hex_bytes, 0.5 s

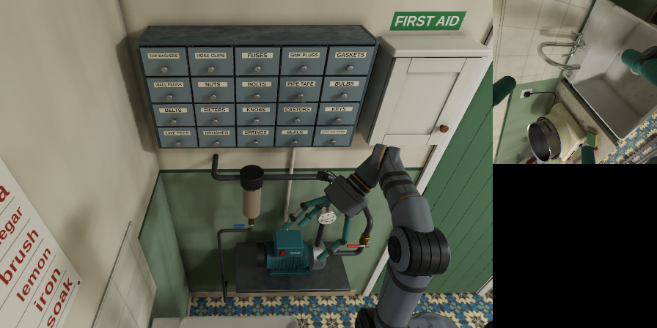R 147 681 506, -66 71 -26, 12 43 89, 128. Base. Camera 2146, 0 64 77, 100 0 0

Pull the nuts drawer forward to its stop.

8297DF7C8800800800001800800800
